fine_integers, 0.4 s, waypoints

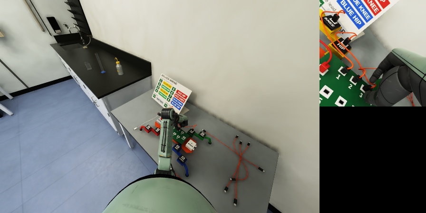R 598 -157 110, -15 -15 -98, 70 -71 0, 11, tips 19 35 149, 21 78 151, 8 52 90, -13 48 80. Base. Head 0 44. Camera 112 0 807, 72 0 -69, 0 -100 0
59826,-15716,10994,28197,11600,-3017,1060,1901,3529,14872,2068,7785,15067,793,5213,8966,-1347,4842,7985,0,0,0,-5,7674

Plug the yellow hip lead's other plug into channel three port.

59824,-15717,10978,28198,11603,-3020,0,1946,4268,14873,2162,6732,15060,787,5207,8970,-1348,4844,8010,4,0,3,1,7678
